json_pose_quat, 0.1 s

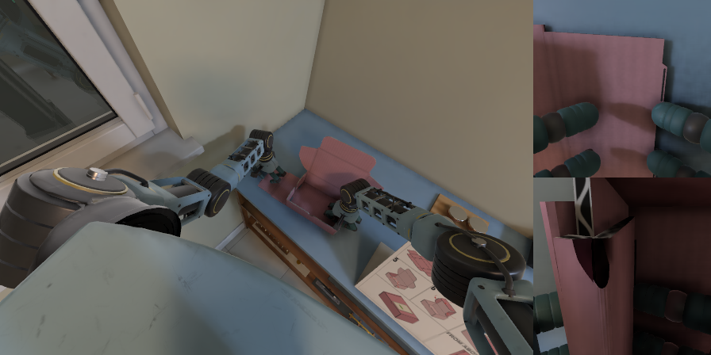R 479 -77 -8, 0 -11 -99, 10 99 -11, 3, tips 19 -7 107, 19 12 105, -19 12 105, -19 -7 106. L 509 248 -1, -2 -20 -98, 10 97 -20, 32, tips 19 26 110, 19 -22 109, -19 -22 109, -19 25 110. Base. Head 30 58. Camera 106 37 737, 46 26 -85, 50 -87 0
{"right": {"position": [0.479, -0.077, -0.008], "rotation": [0.002, 0.049, 0.997, -0.055], "gripper": 0.003, "thumb": [0.019, -0.007, 0.107], "index": [0.019, 0.012, 0.105], "middle": [-0.019, 0.012, 0.105], "ring": [-0.019, -0.007, 0.106]}, "left": {"position": [0.509, 0.248, -0.001], "rotation": [0.003, -0.050, -0.994, 0.100], "gripper": 0.032, "thumb": [0.019, 0.026, 0.110], "index": [0.019, -0.022, 0.109], "middle": [-0.019, -0.022, 0.109], "ring": [-0.019, 0.025, 0.110]}, "base": [0.000, 0.000, 0.000], "head": [0.525, 1.014]}

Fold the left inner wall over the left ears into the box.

{"right": {"position": [0.477, -0.077, -0.020], "rotation": [-0.001, 0.048, 0.997, -0.056], "gripper": 0.000, "thumb": [0.019, 0.001, 0.102], "index": [0.019, 0.001, 0.098], "middle": [-0.019, 0.001, 0.098], "ring": [-0.019, 0.005, 0.098]}, "left": {"position": [0.510, 0.242, 0.007], "rotation": [0.004, -0.050, -0.992, 0.117], "gripper": 0.018, "thumb": [0.019, 0.022, 0.109], "middle": [-0.019, -0.023, 0.109], "ring": [-0.019, 0.023, 0.109]}}
